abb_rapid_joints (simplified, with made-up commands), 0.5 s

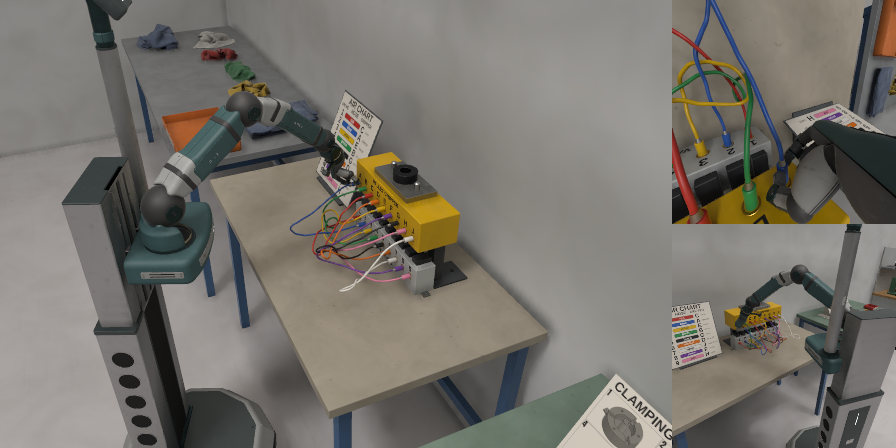R joints -45 51 79 17 -100, 585 470 1015, 79 -5 -61, -40 71 -58, 4, tips 19 33 107, 19 58 108, 6 46 62. Torso joints 749. Base. Camera 516 -1315 2060, 0 83 -56, 100 0 -1
MoveAbsJ [-44.7,51.2,78.7,16.8,-99.9], v10, fine, tool0;
g_MoveTo 3.8;
Set_thumb [18.9,32.9,106.9];
Set_index [18.8,57.8,107.7];
Set_middle [6.0,45.7,62.3];
Set_torso [749.1];
Set_base [0.0,0.0,0.0];

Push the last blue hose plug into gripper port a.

MoveAbsJ [-44.1,53.9,73.2,19.9,-100.3], v50, fine, tool0;
g_MoveTo 0.0;
Set_thumb [19.2,53.8,93.9];
Set_index [22.8,37.7,93.6];
Set_middle [6.0,45.7,62.4];
Set_base [-0.2,0.0,0.0];
